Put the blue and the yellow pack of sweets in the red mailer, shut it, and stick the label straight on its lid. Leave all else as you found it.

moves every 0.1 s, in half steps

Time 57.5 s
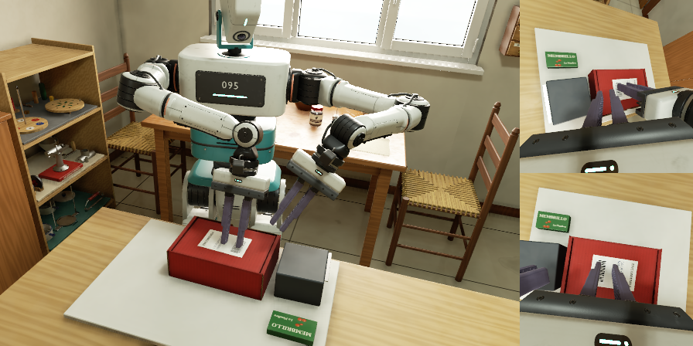C529 R491659439489594468405499530027e429582487 L517642436447583480416453527016e606591502

L544476494492500478500
Re500498500 L515494497
R500508500 L502502499502500499500
hold
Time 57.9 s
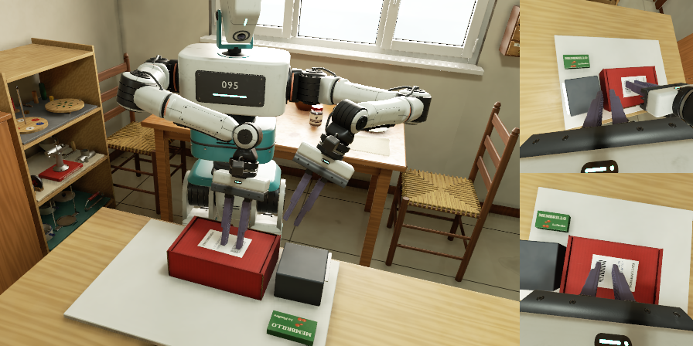C529 R491660439490594467405500530027e429582487 L524638436459588477411465528016e606588503

hold
R498478501 L505492497500500500517
R495448506500500500512 L513482494500500500534
R484426523 L517476496
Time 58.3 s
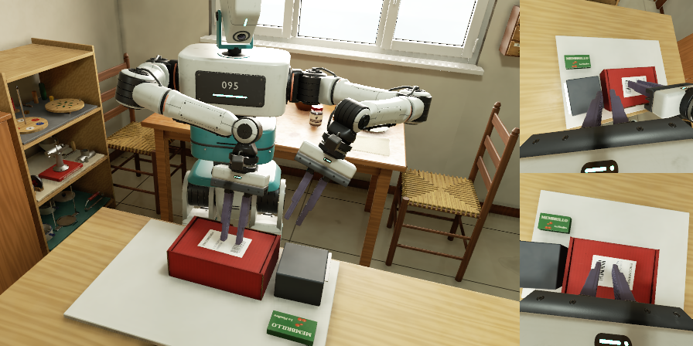C529 R491655439490594468405500530027e428579487 L526636435459588477411465528029e606588503

R475420544500500500523 L515476497
R466420553 L509486496
R468426552
R481454533
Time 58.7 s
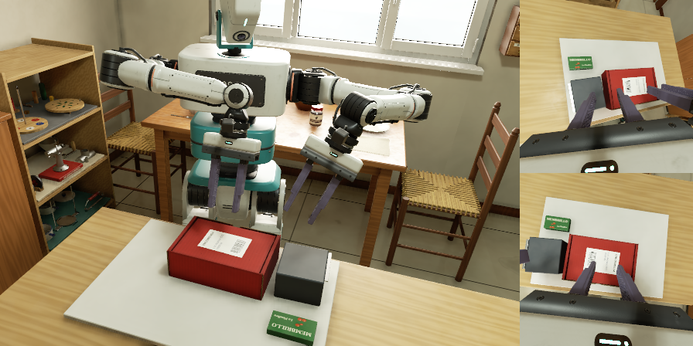C529 R484638450490594467405501530050e418569490 L528633434459588477411465528050e606587503

R494484512
hold
hold
hold
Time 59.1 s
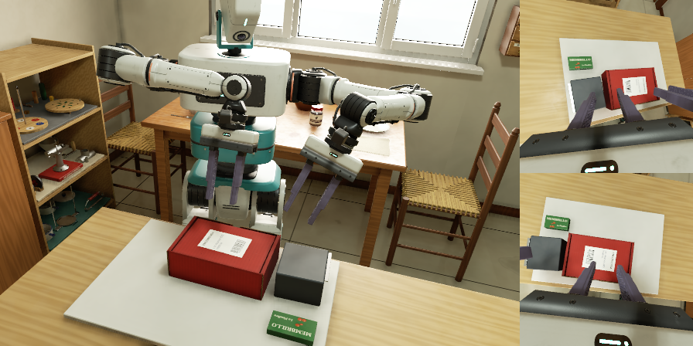C529 R483636451490594467405500530050e417568490 L528633434459588477411465528050e606587503

hold
hold
hold
hold
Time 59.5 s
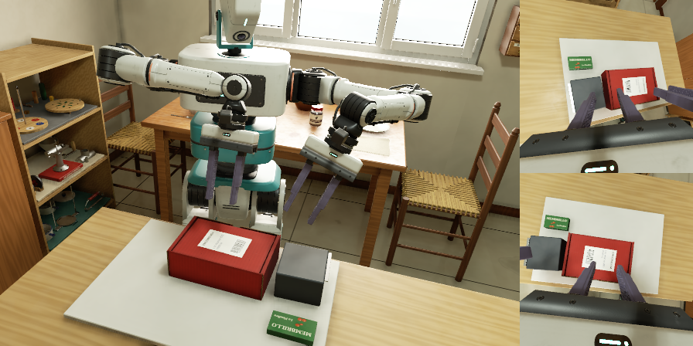C529 R483636451490594468405500530050e417568490 L528633434459588477411465528050e606587503

hold
hold
hold
hold
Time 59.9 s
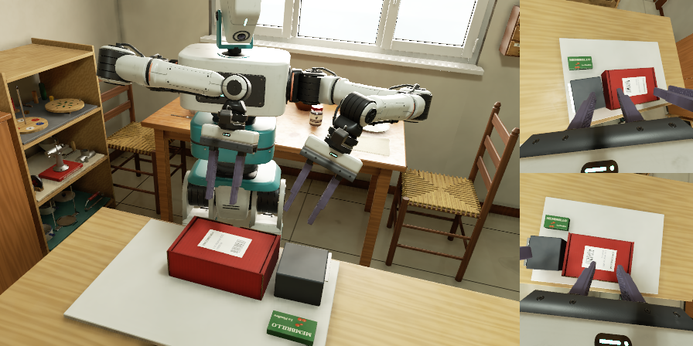C529 R483636451490594468405500530050e417568490 L528633434459588477411465528050e606587503

done
